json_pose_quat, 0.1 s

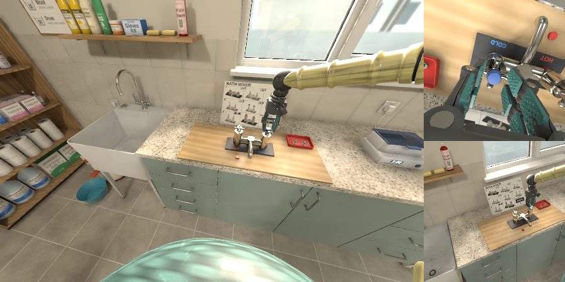R 777 -187 178, 0 0 -100, 6 100 0, 36. Base. Camera 134 12 612, 74 12 -66, 16 -99 0
{"arm": {"position": [0.777, -0.187, 0.178], "rotation": [0.002, -0.028, -1.000, 0.001], "gripper": 0.036}, "base": [0.000, 0.000, 0.000]}

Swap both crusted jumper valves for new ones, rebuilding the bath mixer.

{"arm": {"position": [0.776, -0.186, 0.181], "rotation": [0.003, -0.027, -1.000, 0.001]}}
